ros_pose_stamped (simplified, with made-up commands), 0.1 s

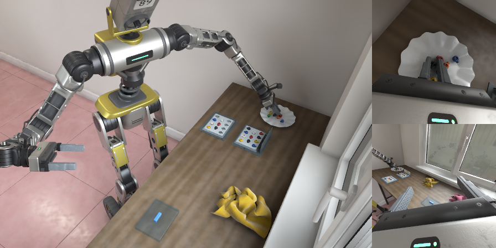R 355 -376 1095, 54 84 -7, 80 -48 36, 110. L 341 706 764, 53 43 -73, 63 -78 0, 16. Base. Camera 1053 -510 1821, -58 47 -67, 60 80 4
right_pose: {position: {x: 0.3550, y: -0.3762, z: 1.0947}, orientation: {x: -0.567, y: -0.462, z: -0.648, w: 0.214}}
right_gripper: {position: 0.1100}
left_pose: {position: {x: 0.3405, y: 0.7060, z: 0.7643}, orientation: {x: -0.877, y: -0.312, z: -0.344, w: 0.121}}
left_gripper: {position: 0.0160}
base: {forward: 0.0000, left: 0.0000, turn_left: 0.000}

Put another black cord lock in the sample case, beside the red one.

right_pose: {position: {x: 0.3550, y: -0.3760, z: 1.0945}, orientation: {x: -0.567, y: -0.462, z: -0.648, w: 0.214}}
left_pose: {position: {x: 0.3405, y: 0.7060, z: 0.7713}, orientation: {x: -0.877, y: -0.312, z: -0.344, w: 0.121}}
left_gripper: {position: 0.0103}
base: {forward: -0.0003, left: 0.0001, turn_left: 0.000}
